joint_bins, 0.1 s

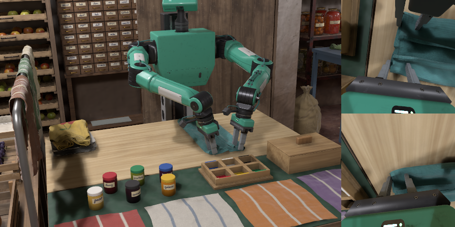R joints 87 12 -97 45 -77 75 -65, 789 -85 798, 1 21 -98, -100 -9 -3, 36. L joints 82 7 -86 45 90 -77 -48, 785 27 798, 5 -20 -98, -100 -9 -3, 43. Torso joints 521. Base. Camera 2206 -581 1462, -92 21 -32, 24 97 -4

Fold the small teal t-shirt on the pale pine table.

129 131 127 136 127 126 132 60 128 130 128 133 127 128 131 77 128 128 128 128
